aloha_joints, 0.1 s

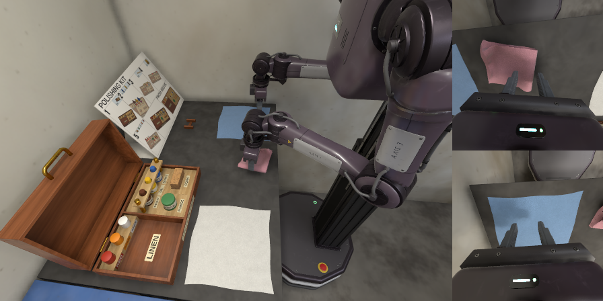R joints -27 -4 8 119 0 -92 -13, 310 -266 892, 0 0 -100, -8 100 0, 43. L joints -13 5 -38 103 27 -88 4, 313 31 859, -1 -7 -100, 14 99 -7, 39. Torso joints 886. Base. Camera 295 560 1508, 15 -66 -74, -99 -16 -5
[-0.228, 0.087, -0.669, 1.802, 0.464, -1.528, 0.066, 0.36, -0.468, -0.073, 0.148, 2.076, -0.008, -1.599, -0.232, 0.39, 0.886, 0.000, 0.000, 0.000]

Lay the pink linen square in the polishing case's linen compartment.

[-0.231, 0.080, -0.663, 1.788, 0.461, -1.514, 0.063, 0.36, -0.468, -0.073, 0.148, 2.076, -0.008, -1.599, -0.232, 0.39, 0.886, 0.000, 0.000, 0.000]
